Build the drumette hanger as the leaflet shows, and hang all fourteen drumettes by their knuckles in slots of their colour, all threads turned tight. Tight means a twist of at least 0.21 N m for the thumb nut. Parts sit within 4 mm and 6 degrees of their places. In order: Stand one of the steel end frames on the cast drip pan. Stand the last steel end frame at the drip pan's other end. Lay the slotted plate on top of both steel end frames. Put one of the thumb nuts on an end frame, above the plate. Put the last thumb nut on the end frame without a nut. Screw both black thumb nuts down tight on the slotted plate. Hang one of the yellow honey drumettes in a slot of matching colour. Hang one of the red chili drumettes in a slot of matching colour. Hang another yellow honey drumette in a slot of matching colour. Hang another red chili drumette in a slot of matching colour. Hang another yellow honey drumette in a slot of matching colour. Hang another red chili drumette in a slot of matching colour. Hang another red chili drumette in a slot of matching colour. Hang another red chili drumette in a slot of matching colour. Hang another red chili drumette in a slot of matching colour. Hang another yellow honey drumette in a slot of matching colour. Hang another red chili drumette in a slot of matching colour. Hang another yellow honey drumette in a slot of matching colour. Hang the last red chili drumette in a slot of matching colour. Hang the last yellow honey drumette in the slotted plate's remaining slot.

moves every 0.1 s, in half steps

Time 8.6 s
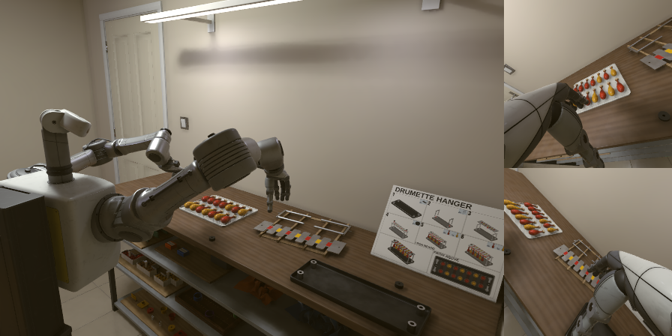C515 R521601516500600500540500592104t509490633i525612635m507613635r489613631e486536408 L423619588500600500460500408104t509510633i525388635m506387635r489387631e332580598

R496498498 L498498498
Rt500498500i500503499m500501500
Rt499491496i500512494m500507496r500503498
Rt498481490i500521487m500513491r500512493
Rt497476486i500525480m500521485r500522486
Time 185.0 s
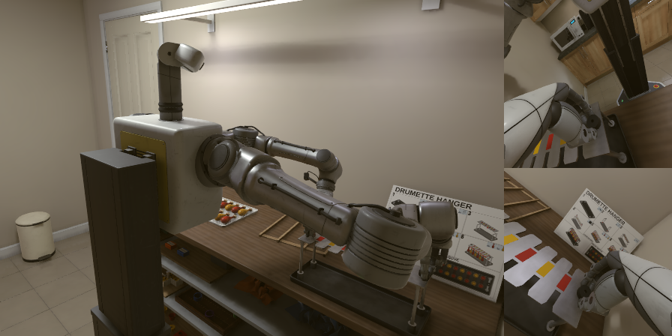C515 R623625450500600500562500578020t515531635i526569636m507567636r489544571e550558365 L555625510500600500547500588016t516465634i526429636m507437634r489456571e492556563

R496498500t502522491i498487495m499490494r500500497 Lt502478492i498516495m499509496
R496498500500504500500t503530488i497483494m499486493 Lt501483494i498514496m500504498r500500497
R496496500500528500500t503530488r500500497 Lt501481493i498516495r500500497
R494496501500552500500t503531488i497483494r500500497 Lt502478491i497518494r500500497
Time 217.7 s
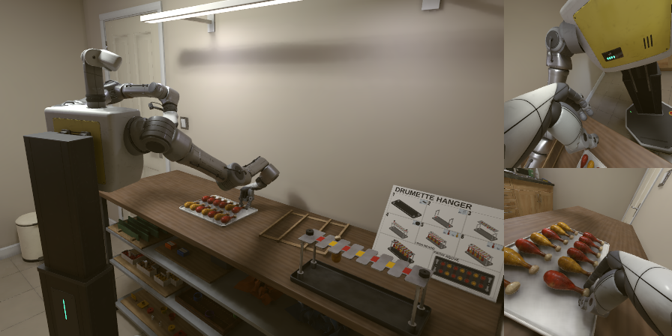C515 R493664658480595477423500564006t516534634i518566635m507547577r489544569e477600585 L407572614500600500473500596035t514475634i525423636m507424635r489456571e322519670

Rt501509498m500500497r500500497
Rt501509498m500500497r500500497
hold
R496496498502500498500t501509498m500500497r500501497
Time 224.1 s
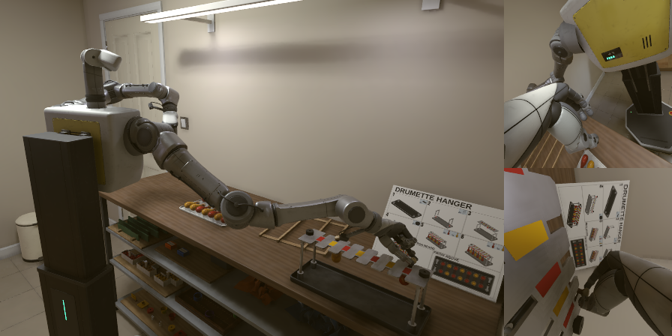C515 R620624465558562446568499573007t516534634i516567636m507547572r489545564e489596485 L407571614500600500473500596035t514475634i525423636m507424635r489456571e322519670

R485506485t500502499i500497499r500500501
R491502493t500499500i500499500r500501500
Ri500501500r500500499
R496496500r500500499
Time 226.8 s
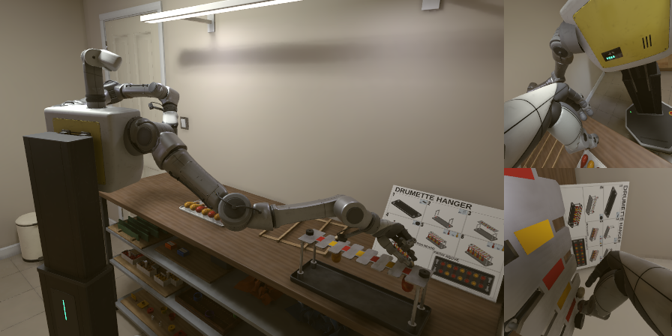C515 R619623465558562447568499573017t515528635i516574635m506547580r489543571e488597484 L407572614500600500473500596035t514475634i525423636m507424635r489456571e322519670

R476464526498494502500
R460476548496488504500
R443486574495482507500
R432490591495478507500
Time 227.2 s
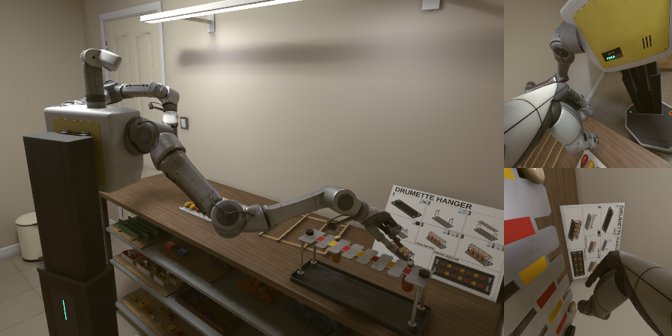C515 R610618477561562450561504579017t515528635i516574635m506547580r489543571e482601480 L407571614500600500473500596035t514475634i525423636m507424635r489456571e322519670

R425496599495476509500
R425498603497474510500
R425500603497472510500e471522491
R423500603497472510500
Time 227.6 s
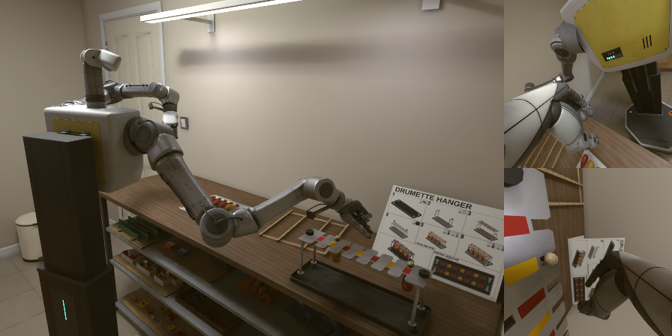C515 R596618499565564460545510589017t515528635i516574635m506547580r489543571e474607477 L407572614500600500473500596035t514475634i525423636m507424635r489456571e322519670

R423500601497472512500
R423502601499470512500
R425502601499470512500
R425504601499470514500e498504504
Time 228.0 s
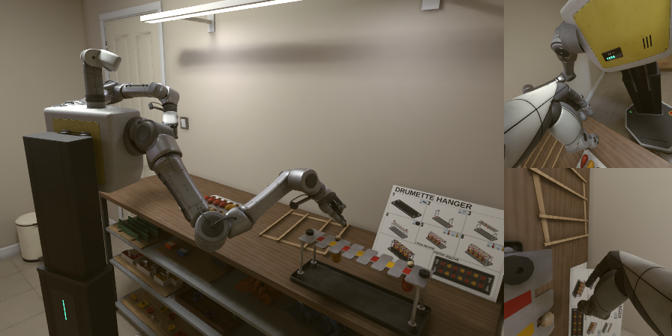C515 R581619520567569472525515596017t515528635i516574635m506547580r489543571e470609475 L407571614500600500473500596035t514475634i525423636m507424635r489456571e322519670

R425504603499468516500
R425504603501466516500
R425502601502464518500
R425502601502462522500
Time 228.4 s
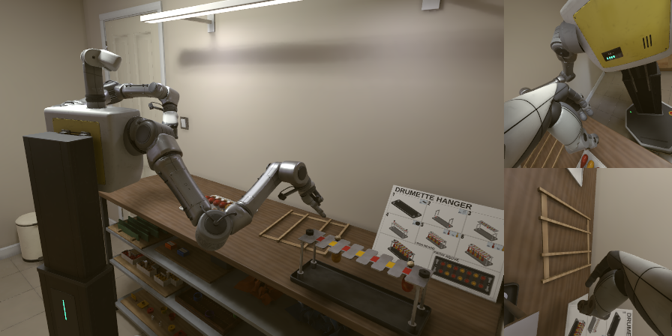C515 R568620539565575485504516599017t515528635i516574635m506547580r489543571e471609475 L407572614500600500473500596035t514475634i525423636m507424635r489456571e322519670

R427502601502458526500e536482521
R427504599503456532500e543482530
R429506601501454536500e554476541
R429510601500454540500
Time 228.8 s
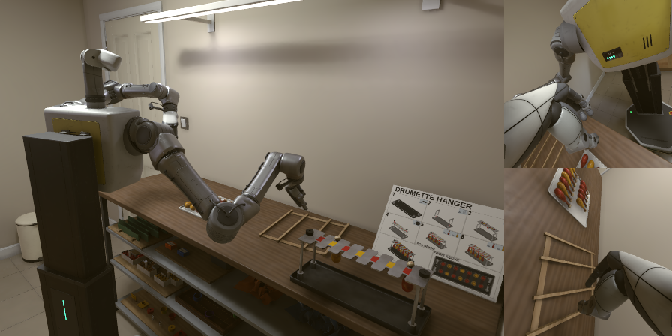C515 R551622564547588505467513594017t515528635i516574635m506547580r489543571e480605481 L407572614500600500473500596035t514475634i525423636m507424635r489456571e322519670

R431514603498458542500
R431518603496464543500
R431520605494470539500
R431522605491476535500
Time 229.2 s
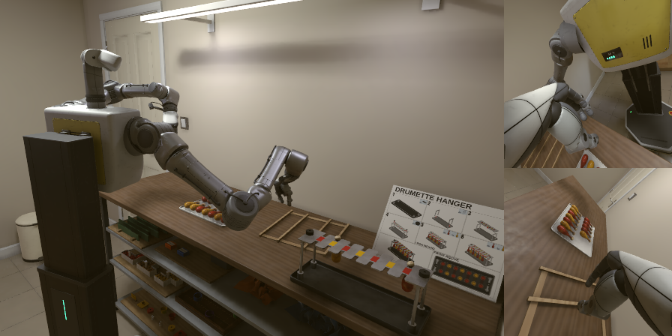C515 R538627583522597509446505584017t515528635i516574635m506547580r489543571e491601495 L407571614500600500473500596035t514475634i525423636m507424635r489456571e322519670

R431524605491480529500e530508604
R431524605490484525500
R431526605490488521500
R431526605490490517500
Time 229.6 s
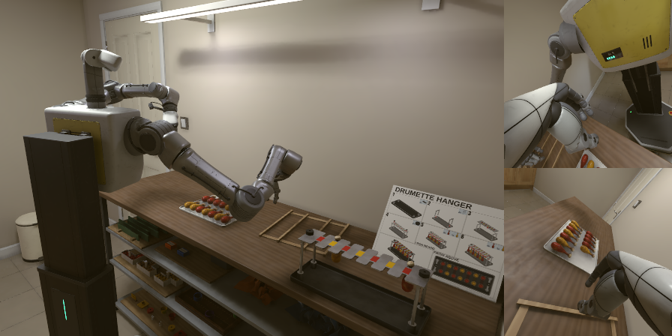C515 R522634607501600502435500576017t515528635i516574635m506547580r489543571e496602515 L407571614500600500473500596035t514475634i525423636m507424635r489456571e322519670

R431526605489490515500
R431526605489490515500
R431528605489492513500
R431530605489492513500
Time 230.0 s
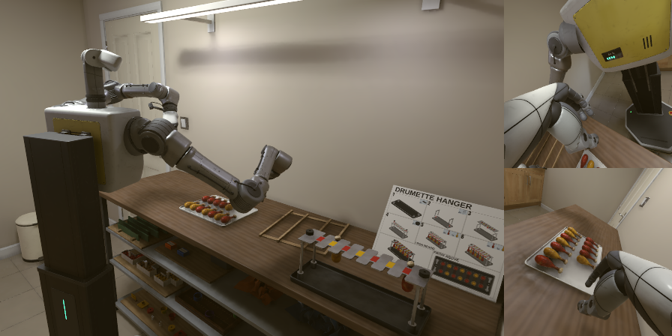C515 R509640629491599493430499571017t515528635i516574635m506547580r489543571e495604538 L407572614500600500473500596035t514475634i525423636m507424635r489456571e322519670

R431530603489492511500
R429530603489492511500
R431532603489494509500
R433534601491494509500
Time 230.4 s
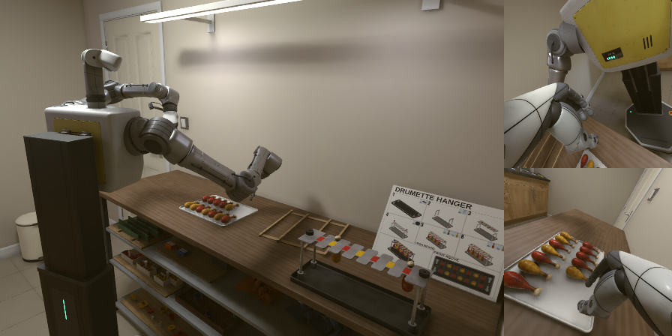C515 R495647651483597483426499568017t515528635i516574635m506547580r489543571e490603563 L407571614500600500473500596035t514475634i525423636m507424635r489456571e322519670

R438536590491494507500
R447534575492496505500
R463530552496498502500
R477526530498498500500
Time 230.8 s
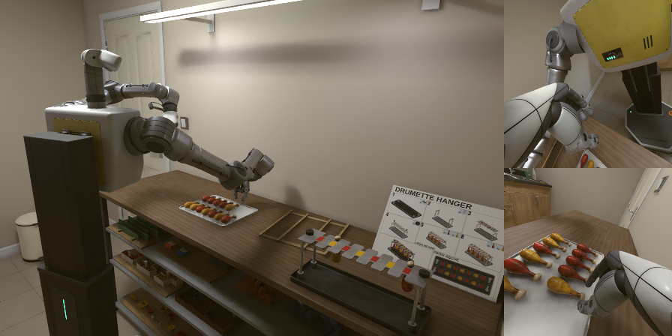C515 R486654665479595477424500565017t515528635i516574635m506547580r489543571e481598583 L407572614500600500473500596035t514475634i525423636m507424635r489456571e322519669

R489514511
R494502503
hold
hold
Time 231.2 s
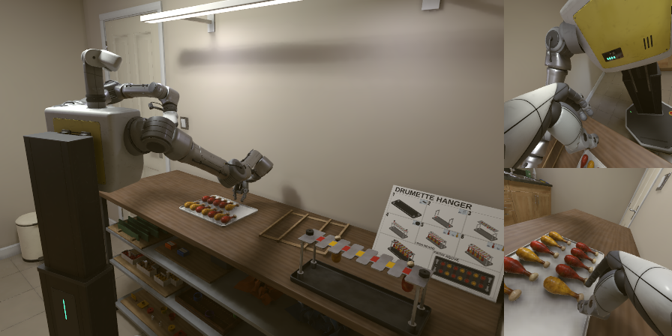C515 R485656666480595476424500565017t515528635i516574635m506547580r489543571e479597587 L407571614500600500473500596035t514475634i525423636m507424635r489456571e322519669

hold
hold
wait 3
R493516493
R489532489t501503500i500499500
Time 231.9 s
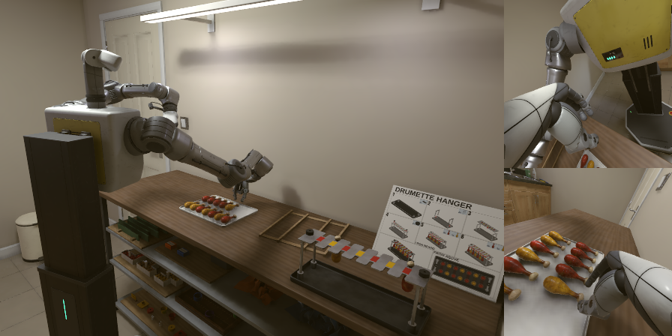C515 R485657666480595477424500565017t515528635i516574635m506547580r489543571e479597586 L407571614500600500473500596035t514475634i525423636m507424635r489456571e322519669

R489538489t501506500i500496500
R491528495
R494516497t501505500i500496500
Rt501505500i500495500
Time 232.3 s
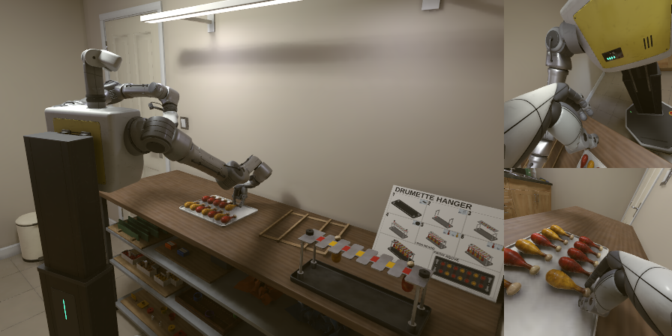C515 R484664665480595476424500565009t516533635i517570635m506547580r489543571e477599587 L407571614500600500473500596035t514475634i525423636m507424635r489456571e322519669

Rt501505500
Rt501505500i500495500
Rt500504499i500497499
Rt501508497i501493497m500500497r500501498
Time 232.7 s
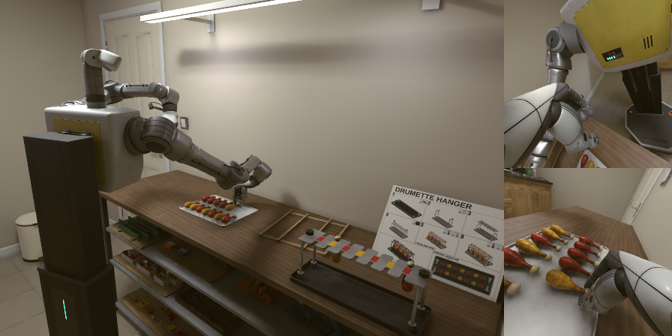C515 R484664665480595477424500565006t516535635i516568636m506547580r489543571e477599587 L407571614500600500473500596035t514475634i525423636m507424635r489456571e322519669

Rt501509497i501492497r500500497
Rt501510497i501491498m500500497r500500497
Rt501510497m500500497r500500497
Rt501510497i501492498m500500497r500500497
